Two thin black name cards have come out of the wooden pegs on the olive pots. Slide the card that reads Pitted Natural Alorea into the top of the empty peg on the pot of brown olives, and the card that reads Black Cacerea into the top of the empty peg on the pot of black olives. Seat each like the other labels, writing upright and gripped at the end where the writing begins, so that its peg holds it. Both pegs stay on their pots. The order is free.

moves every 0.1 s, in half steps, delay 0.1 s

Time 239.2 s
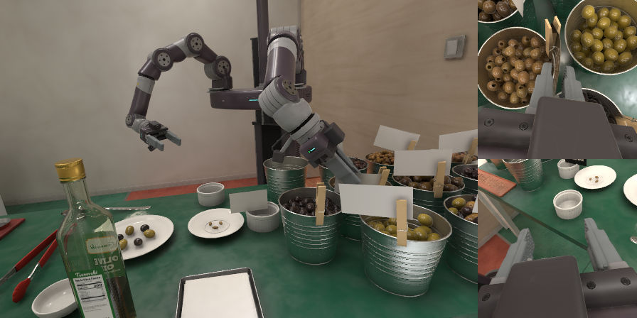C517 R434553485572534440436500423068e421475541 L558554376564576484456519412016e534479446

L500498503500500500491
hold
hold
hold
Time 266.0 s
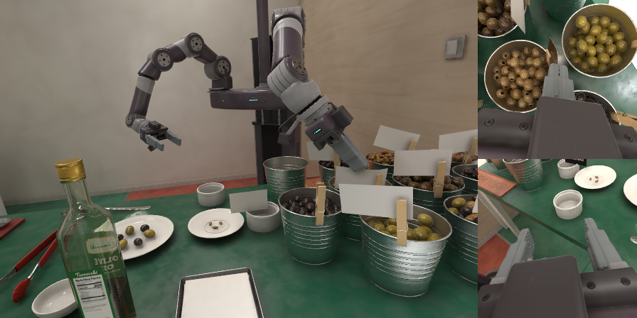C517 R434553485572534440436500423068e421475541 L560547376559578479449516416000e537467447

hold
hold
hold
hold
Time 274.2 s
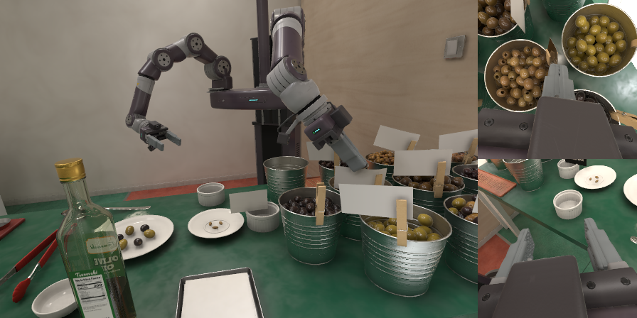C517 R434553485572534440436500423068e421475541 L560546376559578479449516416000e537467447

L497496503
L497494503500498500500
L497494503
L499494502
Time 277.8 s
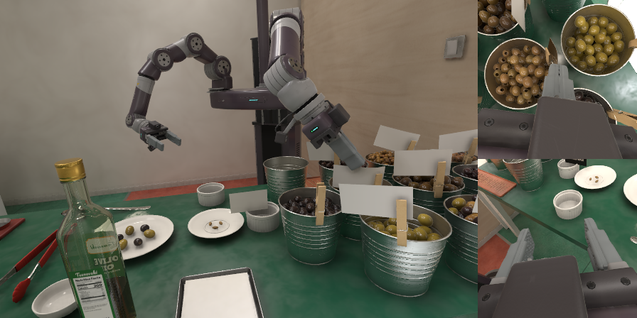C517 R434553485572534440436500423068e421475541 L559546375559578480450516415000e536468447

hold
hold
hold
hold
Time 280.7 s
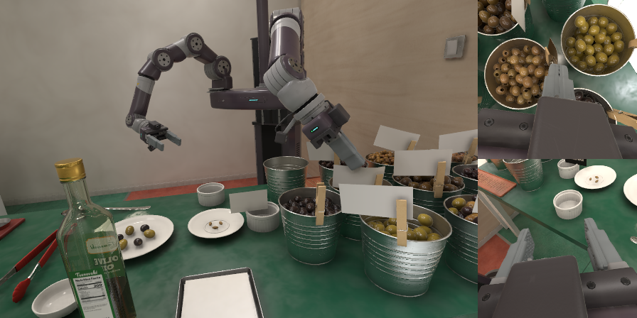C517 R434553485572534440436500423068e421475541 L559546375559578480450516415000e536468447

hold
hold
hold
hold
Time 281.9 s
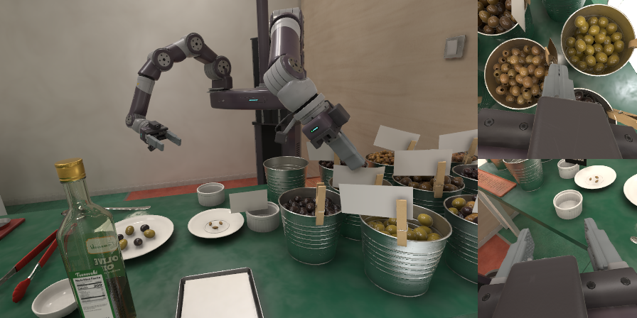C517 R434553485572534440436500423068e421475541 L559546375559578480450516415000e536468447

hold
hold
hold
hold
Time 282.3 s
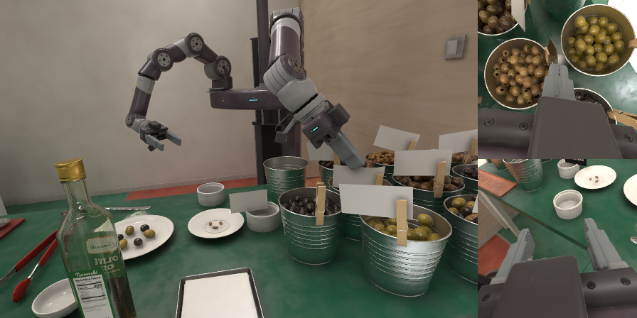C517 R434553485572534440436500423068e421475541 L559546375559578480450516415000e536468447

hold
hold
hold
hold
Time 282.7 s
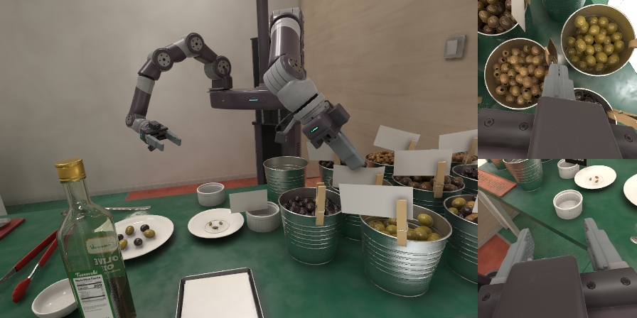C517 R434553485572534440436500423068e421475541 L559546375559578480450516415000e536468447

hold
hold
hold
hold
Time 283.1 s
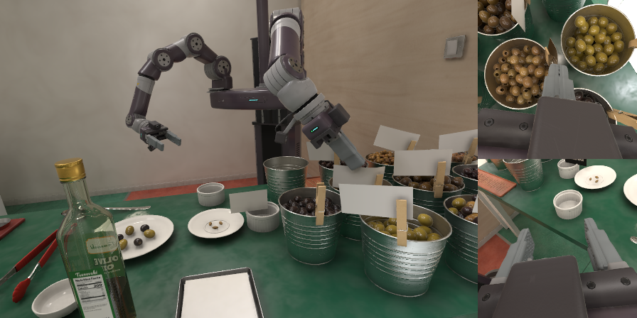C517 R434553485572534440436500423068e421475541 L559546375559578480450516415000e536468447

hold
hold
hold
hold
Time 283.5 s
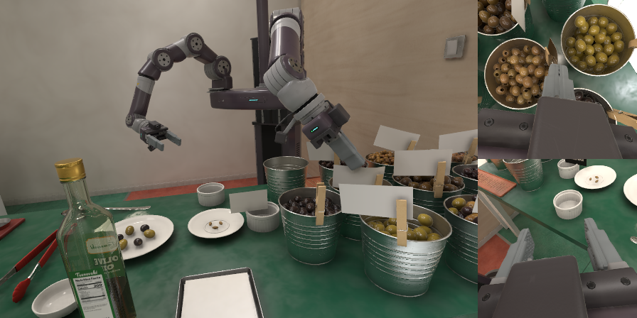C517 R434553485572534440436500423068e421475541 L559546375559578480450516415000e536468447

hold
hold
hold
hold
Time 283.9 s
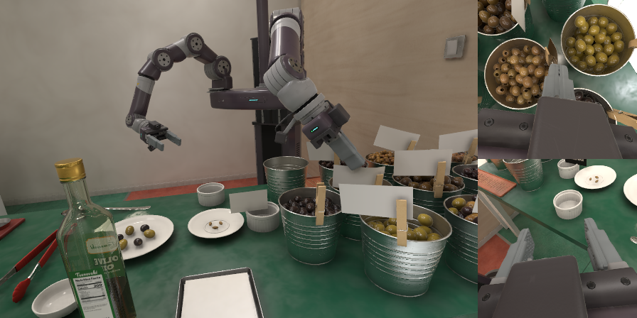C517 R434553485572534440436500423068e421475541 L559546375559578480450516415000e536468447

hold
hold
hold
hold
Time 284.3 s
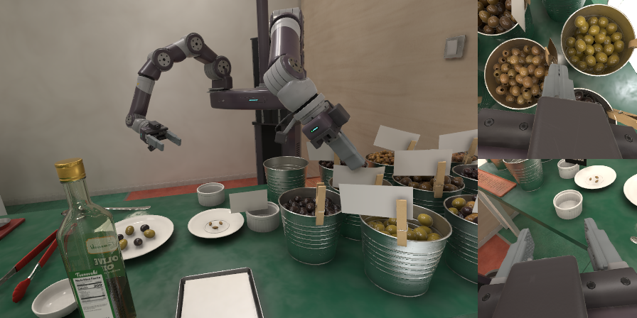C517 R434553485572534440436500423068e421475541 L559546375559578480450516415000e536468447

hold
hold
hold
hold
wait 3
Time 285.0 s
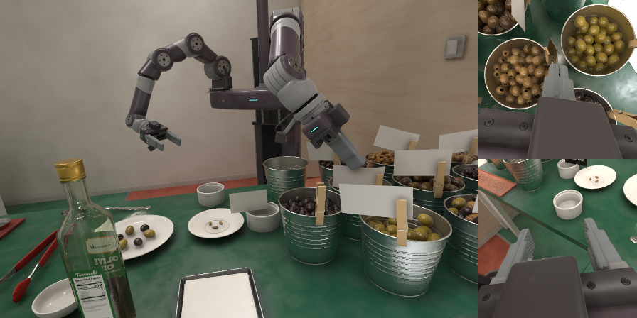C517 R434553485572534440436500423068e421475541 L559546375559578480450516415000e536468447

hold
hold
hold
hold
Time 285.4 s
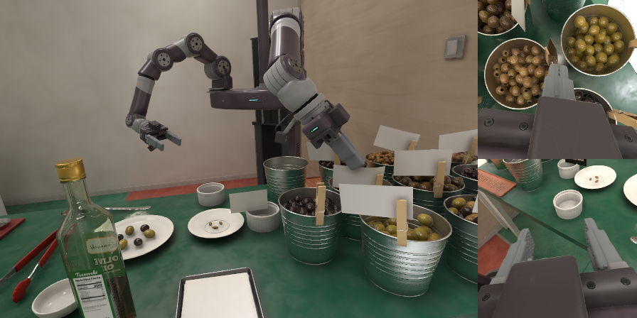C517 R434553485572534440436500423068e421475541 L559546375559578480450516415000e536468447

hold
hold
hold
hold
hold
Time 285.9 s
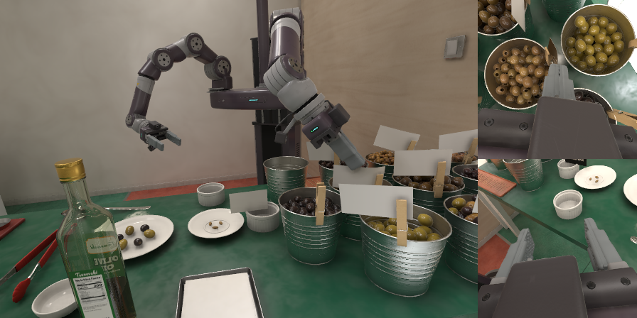C517 R434553485572534440436500423068e421475541 L559546375559578480450516415000e536468447

hold
hold
hold
hold
hold
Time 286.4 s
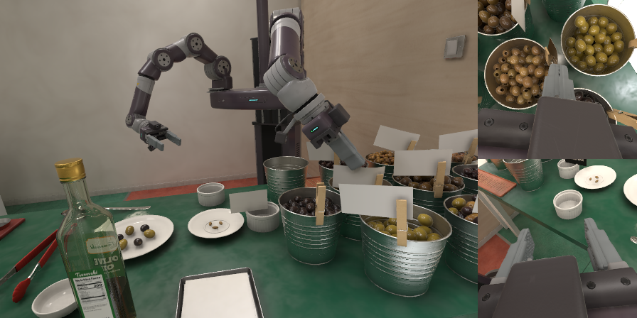C517 R434553485572534440436500423068e421475541 L559546375559578480450516415000e536468447

hold
hold
hold
hold
hold
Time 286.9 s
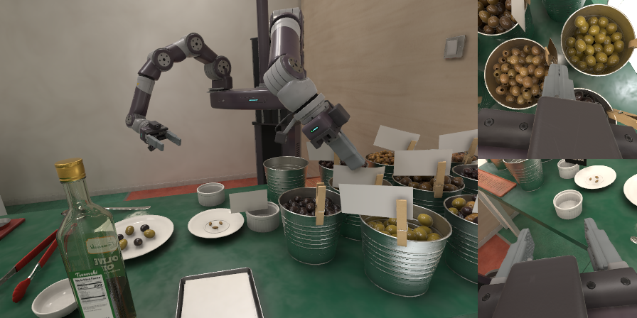C517 R434553485572534440436500423068e421475541 L559546375559578480450516415000e536468447

hold
hold
hold
hold
hold
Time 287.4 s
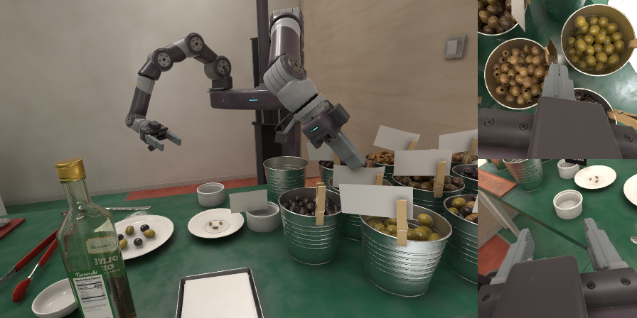C517 R434553485572534440436500423068e421475541 L559546375559578480450516415000e536468447

hold
hold
hold
hold
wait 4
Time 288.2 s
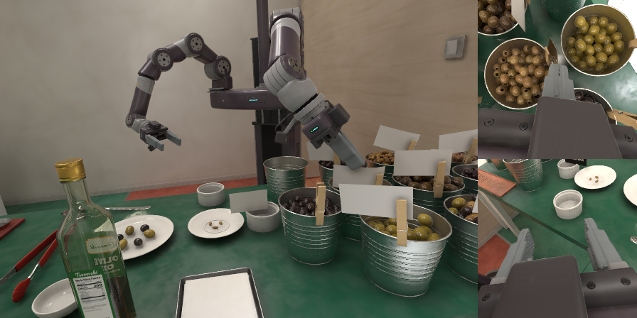C517 R434553485572534440436500423068e421475541 L559546375559578480450516415000e536468447

hold
hold
hold
hold
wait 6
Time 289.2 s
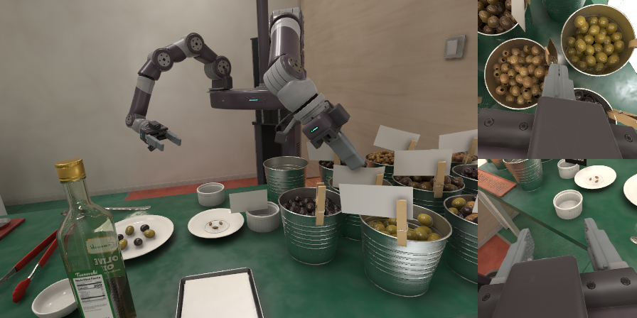C517 R434553485572534440436500423068e421475541 L559546375559578480450516415000e536468447

hold
L503496503
L505494504
L506494502500500503500
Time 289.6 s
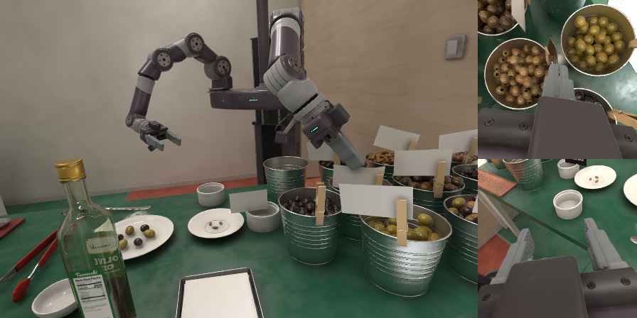C517 R434553485572534440436500423068e421475541 L559545375559578480450516415000e536468447

L506496502
L507496504500502503500
L507496504500502503500
L509496502
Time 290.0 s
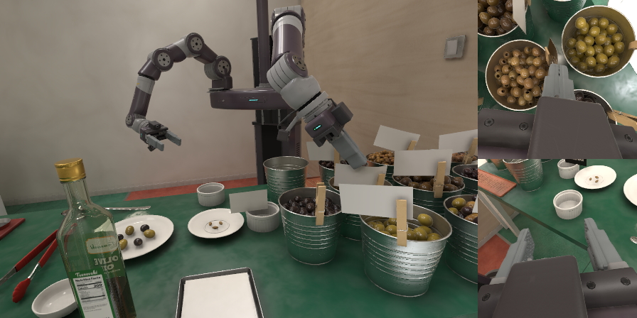C517 R434553485572534440436500423068e421475541 L560545375558579480449515415000e537466447

L507498501500500503500
hold
hold
hold
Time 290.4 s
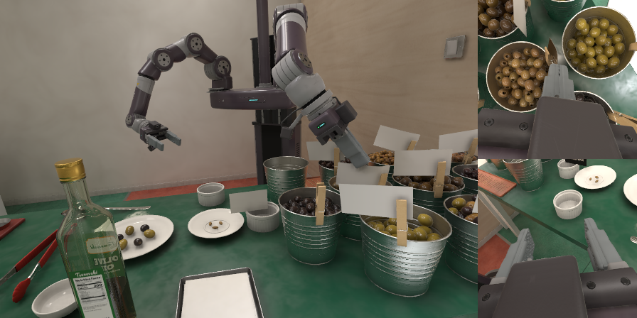C517 R434553485572534440436500423068e421475541 L561545375556580480449514415000e538466447

hold
hold
L503500503
hold
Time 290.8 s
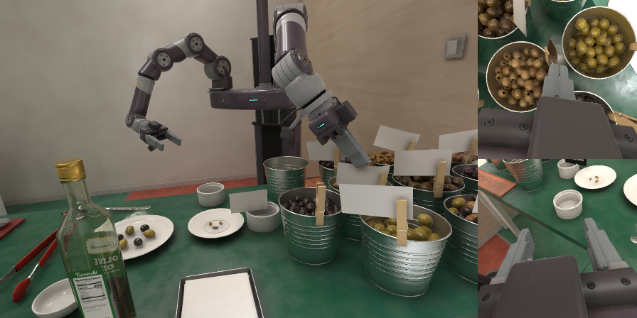C517 R434553485572534440436500423068e421475541 L561545375556580480449515415000e538466447

hold
hold
hold
hold
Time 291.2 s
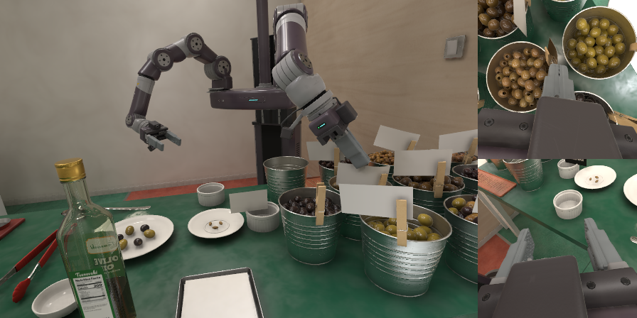C517 R434553485572534440436500423068e421475541 L561545375556580480449515415000e538466447

hold
hold
hold
hold
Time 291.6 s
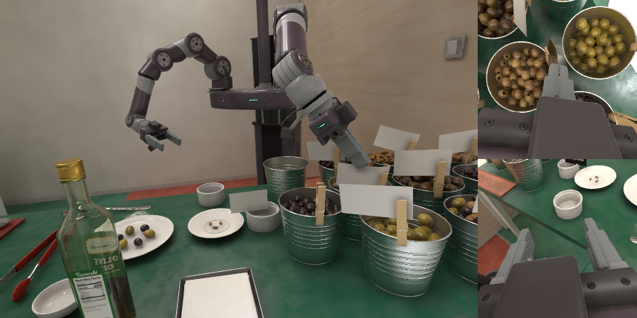C517 R434553485572534440436500423068e421475541 L561545375556580480449515415000e538466447

hold
hold
hold
hold
hold
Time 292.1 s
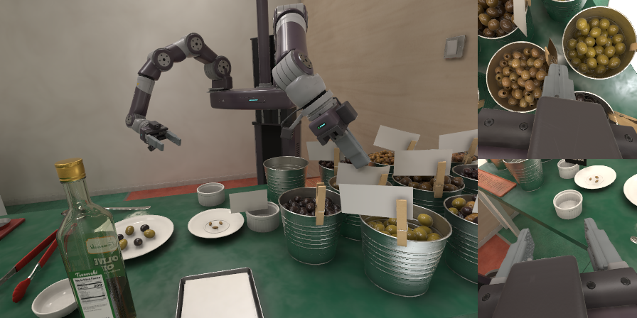C517 R434553485572534440436500423068e421475541 L561545375556580480449515415000e538466447

hold
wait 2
L502496501
hold
L502494501
